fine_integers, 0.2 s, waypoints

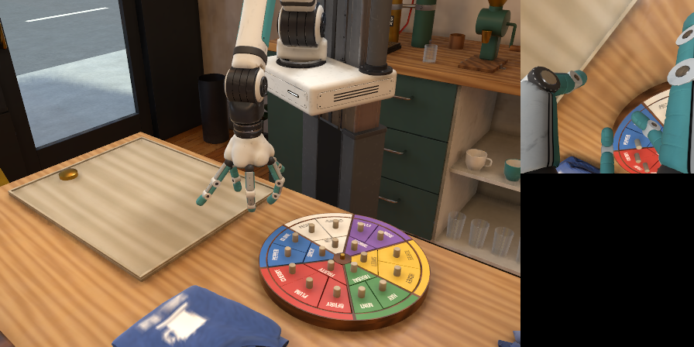R 404 349 90, -1 1 -100, -16 99 1, 77, tips 0 -53 147, 112 -36 130, 25 35 147, -25 35 147, -109 -35 133. Base. Camera 803 1179 637, -40 -79 -47, -88 47 -3
40375,34853,8977,2438,-31246,-173,7685,0,-5333,14679,11233,-3630,12974,2528,3484,14705,-2515,3476,14702,-10905,-3526,13271,0,0,0

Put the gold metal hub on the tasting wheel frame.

44171,29632,8923,2303,-31293,20,6585,0,-4276,14679,11247,-3662,12966,2295,3108,14705,-2287,3105,14703,-11253,-3628,12977,1,3,-1
